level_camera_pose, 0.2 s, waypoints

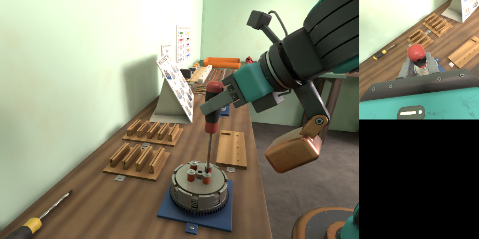R 66 131 377, -58 61 54, 68 0 74, 33. Camera 371, 0 39 92, 100 -1 0
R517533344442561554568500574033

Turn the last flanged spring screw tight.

R516533344451561562578499562000
